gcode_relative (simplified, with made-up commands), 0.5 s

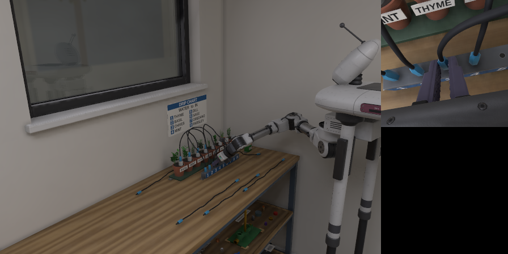R 833 193 917, 70 15 -70, 21 -98 0, 13. Base. Camera -434 1386 1660, 75 -60 -28, -63 -77 -3

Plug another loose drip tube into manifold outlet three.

G91 G1 X0.3 Y0.8 Z-17.0 A-0.2 B0.0 C0.0 S0.0
